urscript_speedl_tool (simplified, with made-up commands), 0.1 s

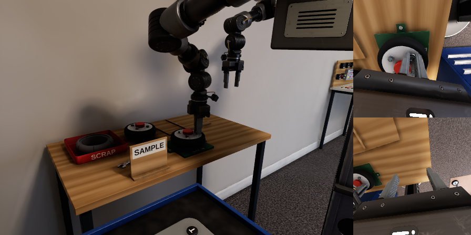R 280 188 1141, 0 100 0, 80 0 60, 70. L 93 339 886, 0 100 0, 34 0 -94, 13. Base. Camera 1255, 0 30 95, 100 -1 0

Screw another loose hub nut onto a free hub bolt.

right: speedl(in_tool([0.000, 0.000, 0.000, 0.00, 0.00, 0.00]), a=5)
right: rq_move(92)
left: speedl(in_tool([0.000, 0.000, 0.000, -0.02, 0.01, 2.04]), a=5)
left: rq_move(233)
set_base([0.000, 0.000, 0.00])
